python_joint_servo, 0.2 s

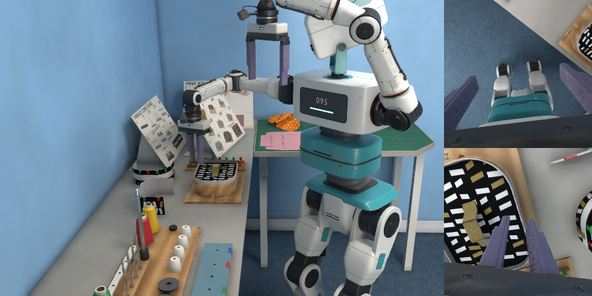R joints 95 90 -97 109 90 -89 -2, 356 -474 130, -1 0 -100, 35 -94 -1, 26. L joints 156 -9 -124 51 -16 107 -130, 371 -32 522, 0 0 -100, 0 -100 0, 128. Torso joints 375. Base. Camera 1321 965 790, -57 -75 -34, -78 62 -4
right.servo_j([1.664, 1.576, -1.698, 1.898, 1.566, -1.547, -0.037])
right.gripper.move(0.026)
left.servo_j([2.717, -0.151, -2.170, 0.886, -0.280, 1.876, -2.273])
left.gripper.move(0.128)
torso.move(0.375)
base.move(0.000, 0.000, 0.000)

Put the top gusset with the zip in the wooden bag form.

right.servo_j([1.651, 1.536, -1.691, 1.782, 1.568, -1.532, 0.044])
left.servo_j([2.716, -0.151, -2.170, 0.885, -0.280, 1.877, -2.273])
